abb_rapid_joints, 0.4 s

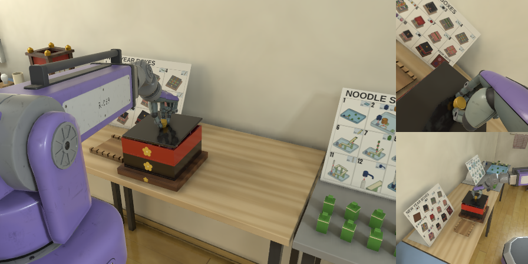R joints -18 82 27 -18 -43 24, 654 173 166, 8 -3 -100, 100 4 8, 18, tips 15 30 122, 24 63 123, 6 63 122, -8 29 64, -17 31 56. Torso joints 691. Base. Camera -148 -381 619, 79 42 -45, 47 -88 0
MoveAbsJ [-18.3,81.8,27.4,-17.6,-43.2,24.2], vmax, fine, tool0;
g_MoveTo 18.0;
Set_thumb [14.7,30.3,121.6];
Set_index [23.7,63.2,122.9];
Set_middle [6.3,63.3,122.4];
Set_ring [-7.8,28.6,64.0];
Set_little [-17.0,31.4,56.2];
Set_torso [690.6];
Set_base [0.0,0.0,0.0];

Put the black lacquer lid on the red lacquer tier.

MoveAbsJ [-17.8,81.5,29.7,-14.2,-43.4,22.2], vmax, fine, tool0;
g_MoveTo 2.9;
Set_thumb [17.1,50.2,114.1];
Set_index [21.8,51.3,120.0];
Set_middle [6.0,54.8,119.1];
Set_ring [-8.0,28.3,63.3];
Set_little [-16.3,31.1,57.7];
Set_base [0.1,-0.2,0.0];
